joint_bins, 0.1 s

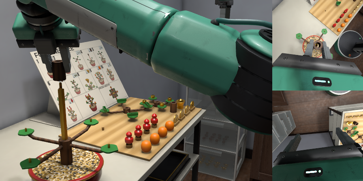R joints 155 75 -127 119 -64 105 -138, 410 -406 343, 0 0 -100, 0 100 0, 110. L joints 88 75 -66 82 -64 90 -52, 595 503 305, 26 -52 -81, -90 -44 0, 25. Torso joints 581. Base. Camera 185 998 431, 41 -87 -28, -91 -42 -1

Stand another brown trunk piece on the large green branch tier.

128 128 128 128 128 128 128 255 127 128 128 128 128 127 128 0 128 128 128 128
